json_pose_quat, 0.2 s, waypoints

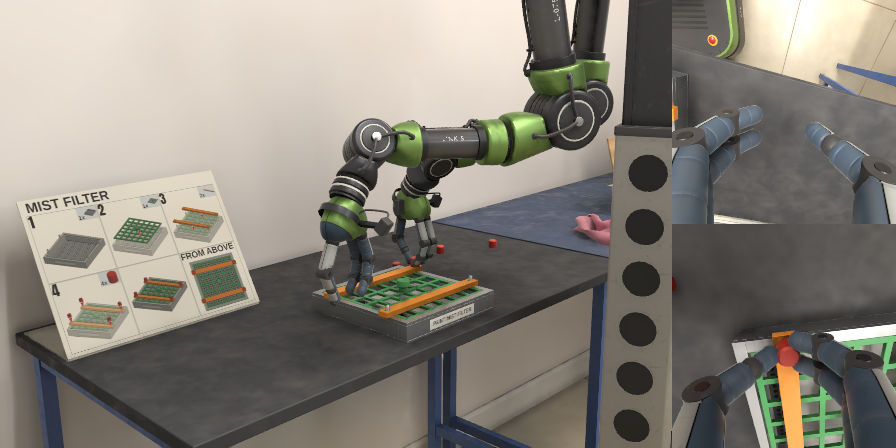R 371 26 68, -7 2 -100, -96 25 7, 8, tips 0 -12 144, 12 12 146, -12 14 146. L 258 481 146, 0 0 -100, 8 100 0, 38, tips 0 28 146, 12 -27 147, -12 -27 147. Base. Camera -411 1530 559, 53 -81 -24, -84 -54 -3
{"right": {"position": [0.371, 0.026, 0.068], "rotation": [0.019, 0.610, -0.791, -0.029], "gripper": 0.008, "thumb": [0.000, -0.012, 0.144], "index": [0.012, 0.012, 0.146], "middle": [-0.012, 0.014, 0.146]}, "left": {"position": [0.258, 0.481, 0.146], "rotation": [0.000, -0.042, -0.999, -0.001], "gripper": 0.038, "thumb": [0.000, 0.028, 0.146], "index": [0.012, -0.027, 0.147], "middle": [-0.012, -0.027, 0.147]}, "base": [0.000, 0.000, 0.000]}

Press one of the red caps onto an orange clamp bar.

{"right": {"position": [0.370, 0.026, 0.061], "rotation": [0.020, 0.610, -0.791, -0.028], "gripper": 0.000, "thumb": [0.000, 0.007, 0.135], "index": [0.012, -0.004, 0.138], "middle": [-0.012, -0.004, 0.138]}, "base": [0.000, 0.000, 0.001]}
